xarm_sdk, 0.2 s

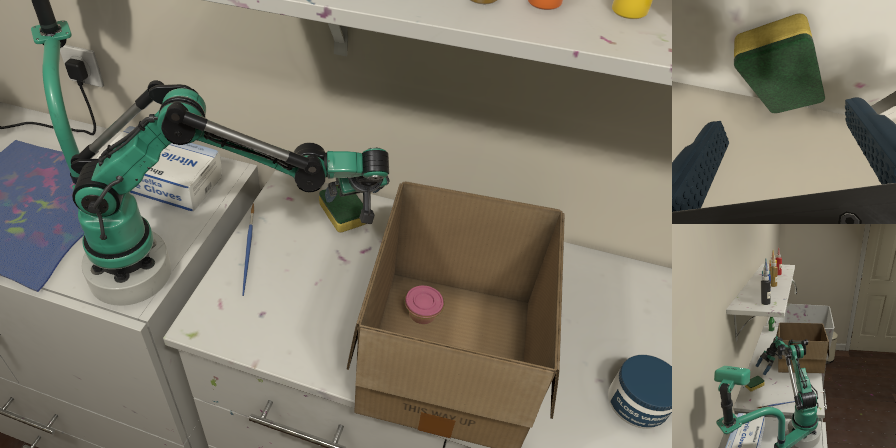R 407 -64 97, 8 57 -82, -99 14 0, 76. Camera 24 -816 867, 30 64 -71, 91 -42 0
arm.set_servo_cartesian([406.8, -64.4, 97.0, -179.9, 35.1, -98.1])
arm.set_gripper_position(850)

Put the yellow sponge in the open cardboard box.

arm.set_servo_cartesian([406.4, -65.3, 83.0, -179.9, 35.1, -98.0])
